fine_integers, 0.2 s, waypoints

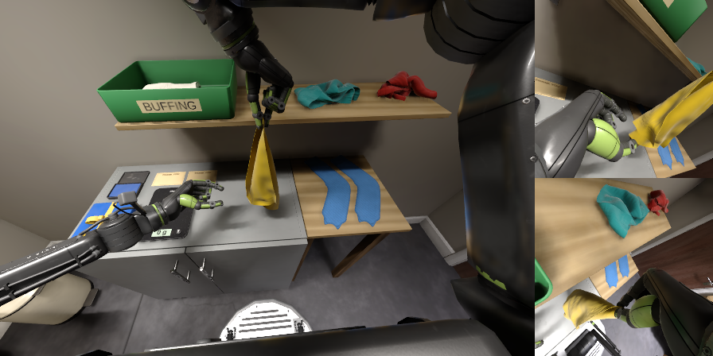R 442 -25 1180, -22 10 -97, 34 -93 -17, 0, tips 14 38 125, 17 51 125, 6 45 63, -10 43 56, -22 42 51. L 407 108 976, 4 -96 -28, -100 -4 0, 20, tips 15 -22 125, 15 -72 125, 6 -43 75, -10 -40 66, -21 -39 60. Base. Camera 101 -4 1381, 67 -5 -74, -8 -100 0
44175,-2506,117972,-29432,-5379,2983,0,1413,3823,12542,1679,5080,12545,618,4487,6267,-1003,4336,5580,-2186,4180,5109,40748,10810,97590,14444,-13878,10866,2016,1522,-2227,12486,1505,-7154,12534,643,-4333,7451,-977,-4018,6598,-2135,-3891,5957,0,0,0

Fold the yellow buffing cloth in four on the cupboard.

44148,-2457,117973,-29461,-5391,3009,0,1624,5401,12038,1885,3846,12085,619,4456,6327,-1015,4364,5558,-2125,4102,5144,39769,9451,97403,14613,-13204,11627,2085,1604,-2229,12446,1469,-7086,12525,628,-4343,7460,-978,-4020,6626,-2088,-3909,5928,-22,41,3
